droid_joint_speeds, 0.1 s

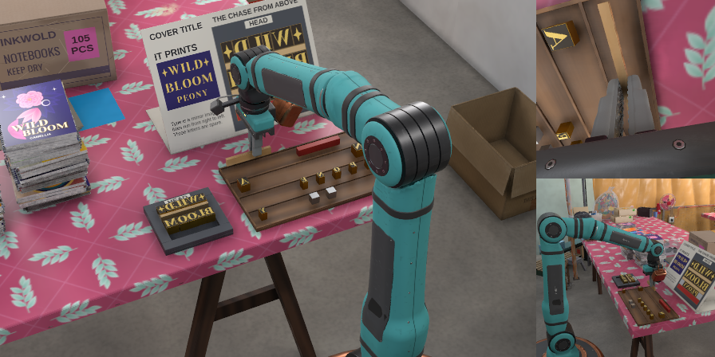R joints -6 -2 114 0 68 95, 608 55 66, 0 0 -100, 100 2 0, 7. Camera -857 647 1378, 69 -29 -66, -40 -92 -1

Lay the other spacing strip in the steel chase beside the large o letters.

[-0.39, -0.16, 0.14, 0.00, 0.03, 0.39, 0.96]
